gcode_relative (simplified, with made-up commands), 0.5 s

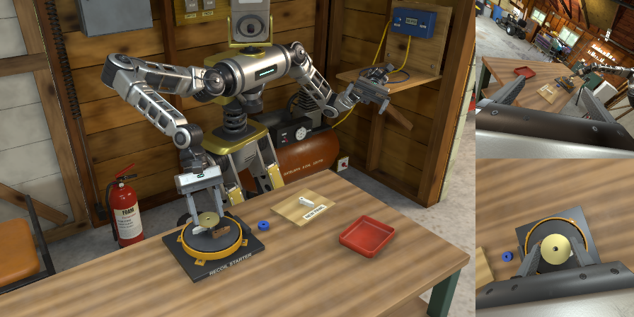R 355 -523 103, 44 -16 -89, -35 -94 0, 57. L 431 108 236, 28 -96 -7, -90 -29 32, 110. Base. Camera 1015 -1079 745, -61 62 -49, 73 69 -4

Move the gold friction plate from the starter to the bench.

T1 G91 G1 X-14.4 Y-74.6 Z-0.9 A-0.2 B0.3 C-18.5 S49.3
